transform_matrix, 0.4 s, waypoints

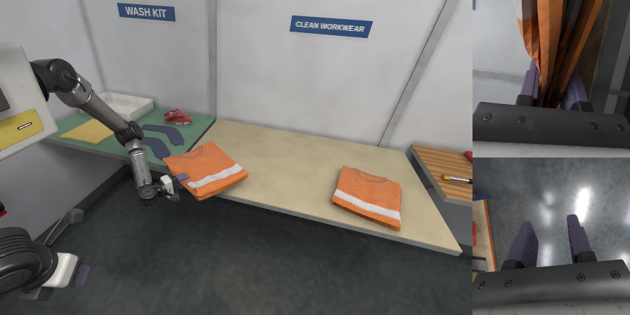R 428 -196 1057, -8 36 -93, 97 23 0, 40. L 411 366 868, 59 80 2, 1 2 -100, 26. Base. Camera 811 -361 1555, -18 80 -57, 97 26 5
right matrix: -0.218 0.972 -0.083 0.428 0.902 0.233 0.363 -0.196 0.373 0.005 -0.928 1.057; gripper: 0.040
left matrix: 0.804 0.007 0.595 0.411 -0.595 0.017 0.804 0.366 -0.004 -1.000 0.018 0.868; gripper: 0.026
base: 0.000 0.000 0.000

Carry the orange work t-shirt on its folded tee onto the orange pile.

right matrix: -0.218 0.972 -0.082 0.429 0.902 0.233 0.363 -0.196 0.372 0.006 -0.928 1.057
left matrix: 0.766 0.035 0.642 0.429 -0.643 0.042 0.765 0.378 -0.001 -0.999 0.055 0.902; gripper: 0.000
